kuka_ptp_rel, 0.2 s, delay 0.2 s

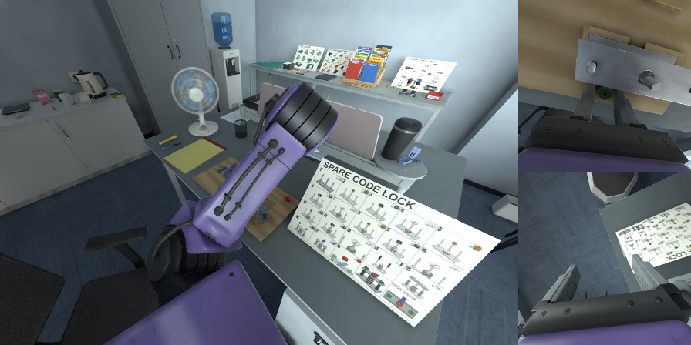R joints 152 27 59 75 12 -136 92, 461 -164 461, 0 0 -100, 0 100 0, 94. L joints 132 -3 -47 133 85 -42 101, 274 456 23, 0 0 -100, 26 -97 0, 36. Torso joints 654. Base. Head 56 42. Camera 97 70 627, 42 62 -67, 83 -56 0

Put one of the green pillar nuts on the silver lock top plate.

R: PTP_REL {A1 0.06, A2 0.14, A3 0.00, A4 0.13, A5 -0.03, A6 0.01, A7 0.00}
L: PTP_REL {A1 -0.01, A2 -0.02, A3 0.04, A4 0.00, A5 -0.06, A6 -0.03, A7 0.04}
L: GRIP(0.0)
